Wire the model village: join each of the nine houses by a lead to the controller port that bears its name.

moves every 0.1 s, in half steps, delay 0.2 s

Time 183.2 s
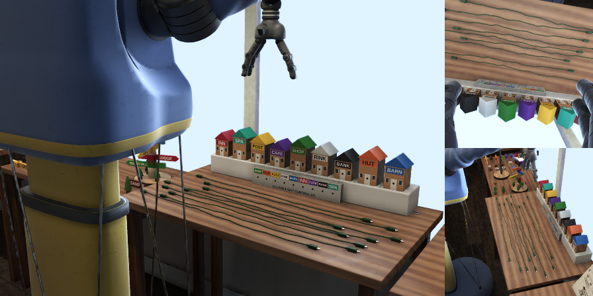C514 R545538672500600500417500556152t500408677i515590678m485590678e600420585

R496498499
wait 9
B497503503
B490511511
R493496500 B481521522
B473530533
B465537541
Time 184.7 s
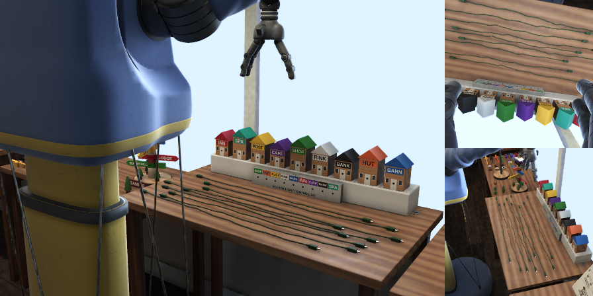C514 R540539674499600500416499554152t500408677i515590678m485590678e593419590

B460543546
B458545548
B458544548
B461541545
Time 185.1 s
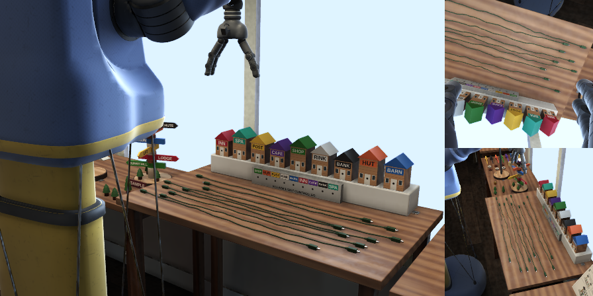C514 R502538684500600500410500543152t500408677i515590678m485590678e565419608

B467536539
B475528530
B483519520
hold
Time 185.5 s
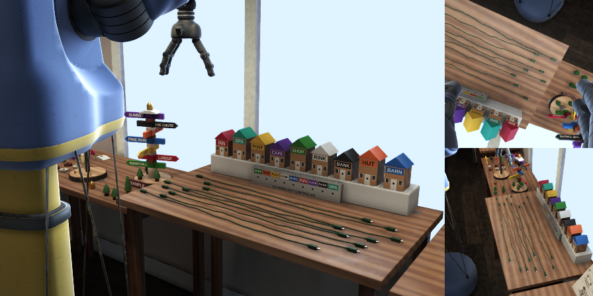C514 R466538689500600500405500532152t500408677i515590678m485590678e541420619

hold
hold
hold
hold
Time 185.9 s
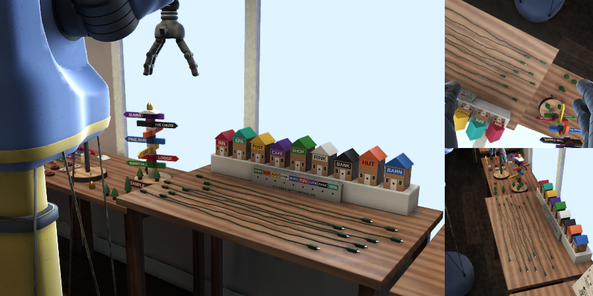C514 R459538690500600500404500529152t500408677i515590678m485590678e537420621

hold
hold
hold
hold
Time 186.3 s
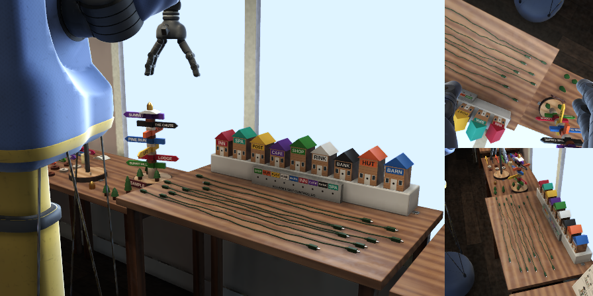C514 R459538689500600500404500529152t500408677i515590678m485590678e536419621

R494510501t500504500i500496500m500496500
R483524502t500512500i500488500m500488500
R474540505500498500500t500512500
R468552508500496500500t500510499i500490499m500490499
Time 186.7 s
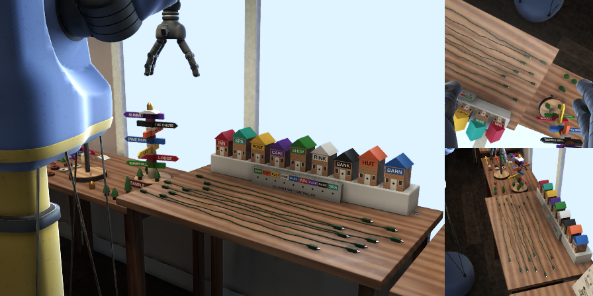C514 R459540690500600500404500529152t500411677i515587679m485587679e536421623

R468560508501490498500t500507499i500490499m500489499e489528544
R468562508501484498500t500506500i500489500m500489500e487528543
R470562507502480501500t500506500i500488500m500488500e488534541
R471562508502478501500t500507500i500487500m500487500
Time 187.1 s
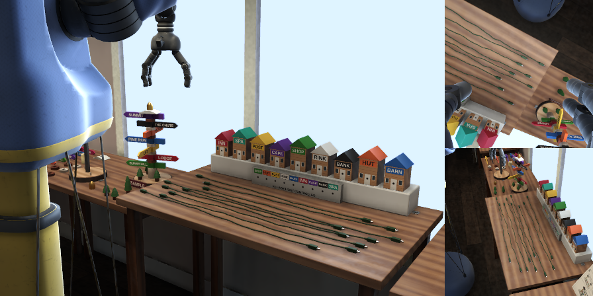C514 R453552692501600500403501524125t500425676i515572678m485571678e532426634

R472560506502476501500t500507500i500488500m500488500
R472560506503476500500t500508500i500488500m500488500
R471560508503474500500t500508500i500488500m500488500e485536539
R472560506502474501500t500509500i500488495m500488495e485534536
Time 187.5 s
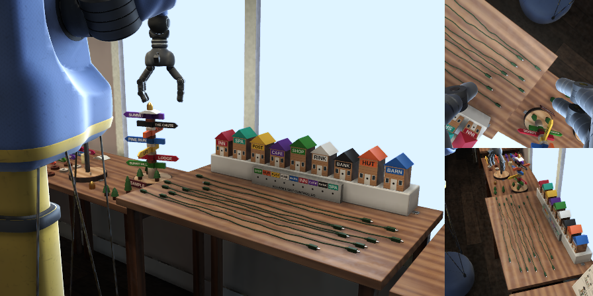C514 R447566694500600500400500508102t500433677i515557678m485557678e529434643

R474558508502474501500t500510500i500488490m500488490
R475556506503474500500t500510500i500486483m500487483
R476558505502472501500t500509500i500488487m500489487
R475558506502472501500t500512492i500490492m500490492
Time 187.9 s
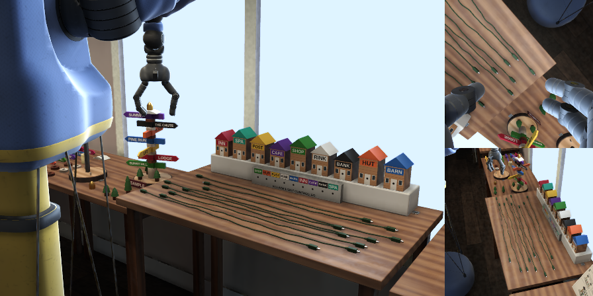C514 R442577696500600501400500490078t500442677i515543673m485542673e525439650

R477558507502472501500t500512488i500490498m500490498e483538532
R475556506503472500500t500512484i500489499m500489499
R476556505503472500500t500511489i500495500m500495500
R476558505502474501500t500509494i500496500m500495500
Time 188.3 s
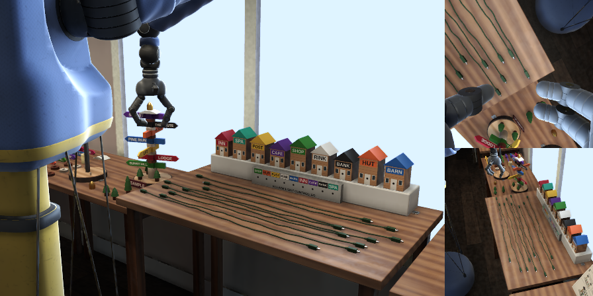C514 R437592698499600501405500467045t500459667i515527660m485527660e519449660

R478558506502474501500t500507498
R479560504502472501500t500506499i500498500m500498500e504578518
R480560507502474501500t500505500e506580515
R481562505502474501500t500503500m500499500
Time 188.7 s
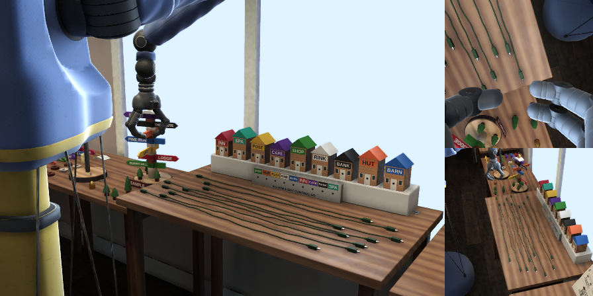C514 R433605699499600502414500449028t500471659i515521660m485521660e517461666

R478562506503476500500t500507498i500495498m500495498
R476562505503476500500t500501500i500499500m500499500
R479564504502476501500t500506497i500495498m500496498
R481566505502478501500t500501501i500502501m500502501e498578509
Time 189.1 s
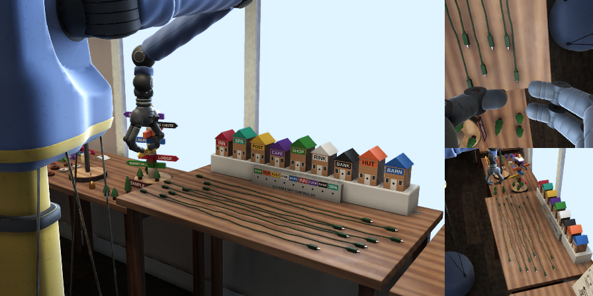C514 R429619700498600502425500433019t500477658i515519659m485518659e513473671

R484566505502482501500e501586506
R485566503502486501500e493568510
R485560503503492500500
R487550500m500501500
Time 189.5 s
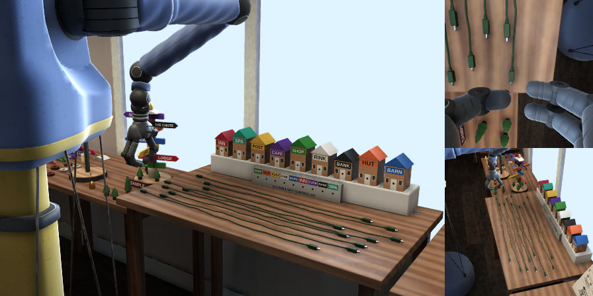C514 R425634702497600501437499423019t500478658i515519660m485519660e511487673

R490536500
R494524501
R498510499
hold
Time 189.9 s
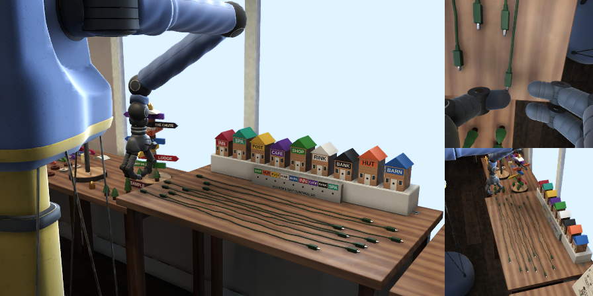C514 R423644703497600502438500421020t500478658i515520660m485520660e508494675

hold
hold
hold
hold
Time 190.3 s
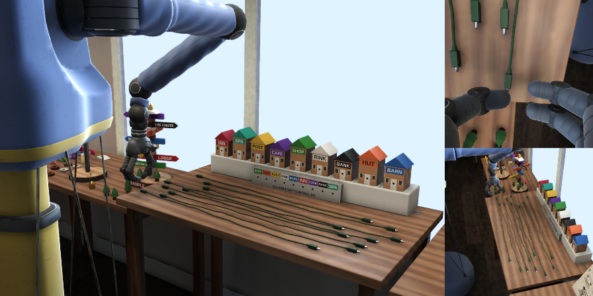C514 R424645703497600502438500421020t500478658i515520660m485520660e508495675

R496496499
R494496498
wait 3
R510506503
R524514505500502500500e525528481
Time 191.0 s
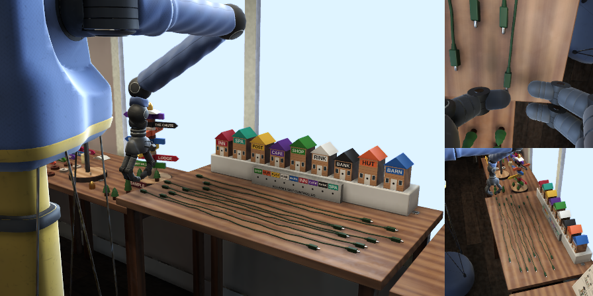C514 R423645702497600502438500421020t500478658i515520660m485520660e508495675

R526516505500504500500e532540474
R521516506500504500500e527536478
R510524503
R500534500
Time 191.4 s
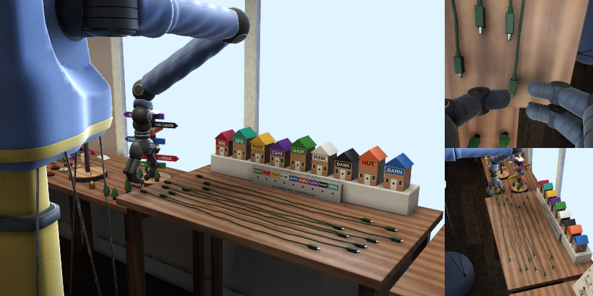C514 R428648704497600502437500422020t500478658i515520660m485520660e513501671

R496534499
R496528499
R497518498
R500510497
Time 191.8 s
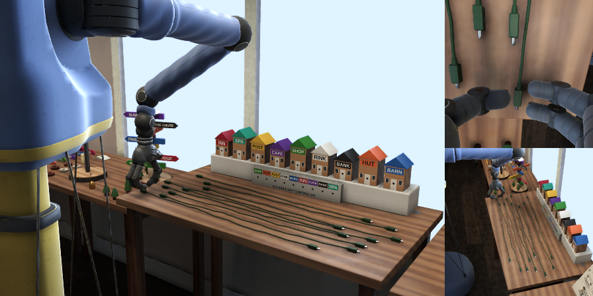C514 R429655704497600502437500423020t500478658i515520660m485520660e512506671

R500502500
R498500499
hold
hold
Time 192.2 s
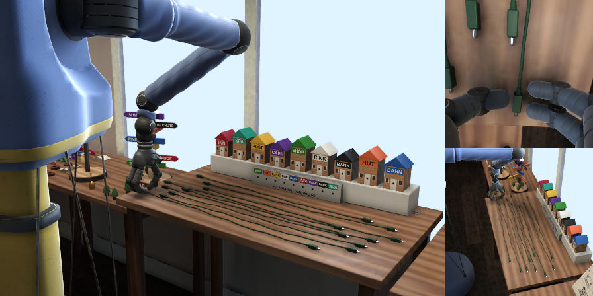C514 R429658704497600502437500423020t500478658i515520660m485520660e512508671

hold
R498502499
R498506499
R498510499
R497510498
R497510498
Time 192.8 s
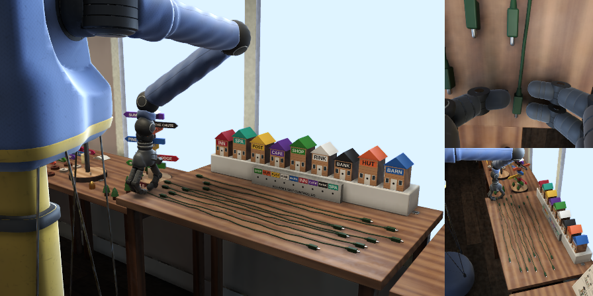C514 R429659704497600502437500423020t500478658i515520660m485520660e512509671

R498508499
R498496499
hold
hold
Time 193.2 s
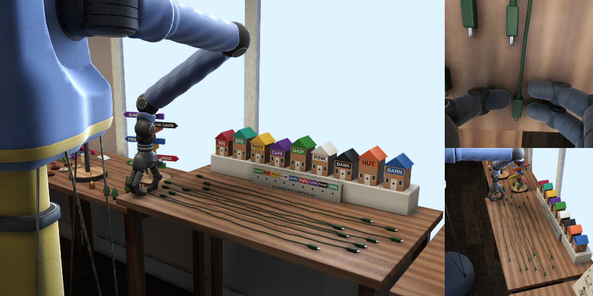C514 R429660704497600502437500423019t500478658i515520659m485520660e512509671

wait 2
R497498498
R496498499
R494496501
R493494502
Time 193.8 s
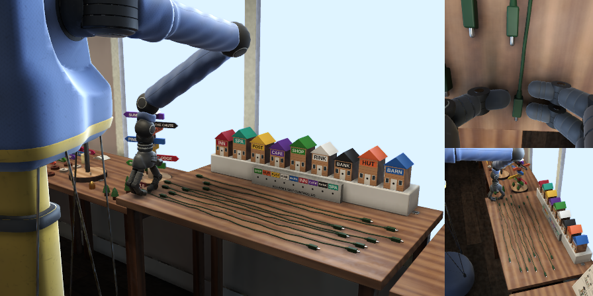C514 R429660704497600502437500423020t500478658i515520660m485520660e512509671

hold
hold
hold
Rt500505500i500495500m500495500
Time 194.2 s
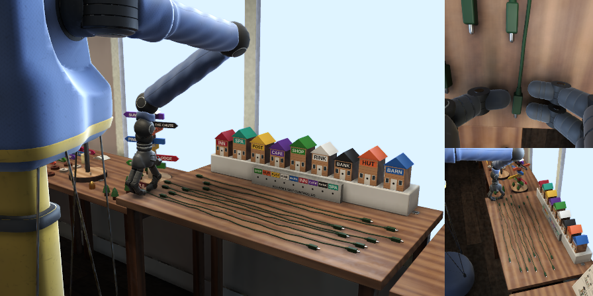C514 R428660705497600502437500423020t500478658i515520660m485520660e511509671

hold
Rt500505500i500495500
Rt500503500i500495500m500495500
Rt500503500i500495500m500495500
Rt500503500i500495500m500499500
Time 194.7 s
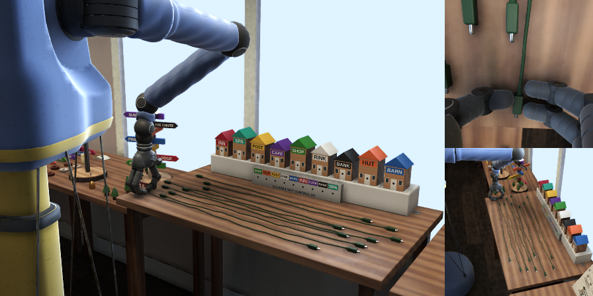C514 R428660705497600502437500423010t500483658i515515660m485516660e511509671

Rt500498500i500495500m500501500
Rt500504497i500496498m500495498
Rt500511493i500492494m500489495
Rt500517490i500488492m500485492
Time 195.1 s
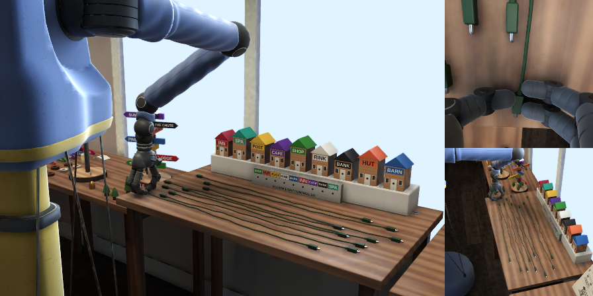C514 R428659705497600502437500423007t500483659i515511661m485515660e511509671

hold
hold
Rt500516490i500488493m500486493
hold
